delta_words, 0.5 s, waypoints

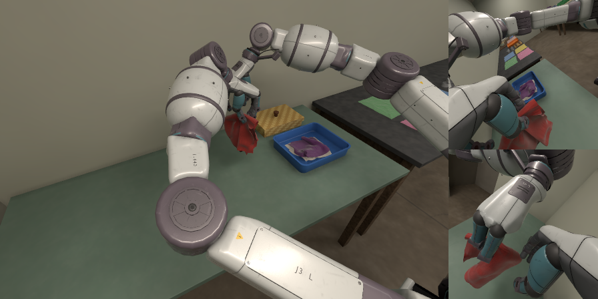R 24 419 768, 0 100 -1, -91 0 -41, 45, tips 21 25 153, 30 91 154, 6 90 154. L 56 425 667, 0 100 0, -89 0 -46, 1, tips 23 -50 151, 30 -71 154, 6 -71 154. Base. Camera 773, -4 65 76, 100 5 0

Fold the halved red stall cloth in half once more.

R right 45 up 9 away 46 tipnear 12 cw 11 tipright 4 close 10t500505500i500496500m500497500 L left 13 down 4 near 6 ccw 19 close 1t501486495i499512495m501506497 B500500500
